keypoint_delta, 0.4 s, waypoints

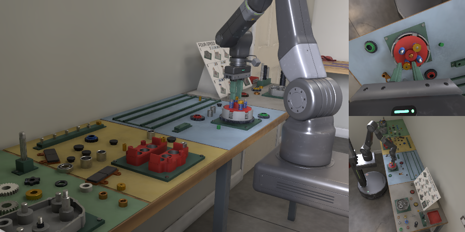R 253 332 1478, 0 100 0, -73 0 -69, 26. Base. Camera 1283, 1 27 96, 100 -3 0

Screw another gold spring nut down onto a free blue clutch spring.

R500500500461499514540499486 B500500500
